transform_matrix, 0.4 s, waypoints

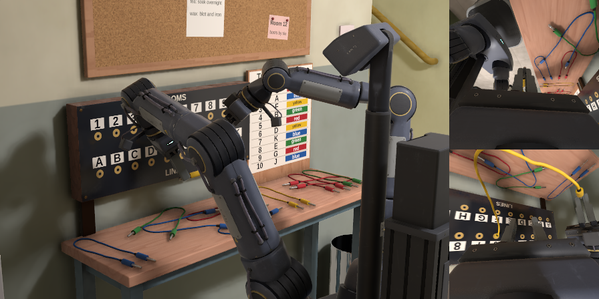R 441 28 271, 61 34 -71, -51 86 -2, 33. L 395 180 200, -18 -42 -89, 93 -37 -1, 5. Base. Camera -757 1141 630, 70 -67 -24, -69 -72 0
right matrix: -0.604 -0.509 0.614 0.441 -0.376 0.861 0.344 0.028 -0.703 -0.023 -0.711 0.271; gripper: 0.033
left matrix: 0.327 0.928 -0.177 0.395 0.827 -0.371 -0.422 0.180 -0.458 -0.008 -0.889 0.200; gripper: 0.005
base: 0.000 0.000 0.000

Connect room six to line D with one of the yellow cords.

right matrix: -0.397 -0.851 0.344 0.374 -0.660 0.525 0.537 0.076 -0.638 -0.014 -0.770 0.234
left matrix: 0.327 0.928 -0.177 0.395 0.827 -0.372 -0.422 0.179 -0.458 -0.008 -0.889 0.200; gripper: 0.000
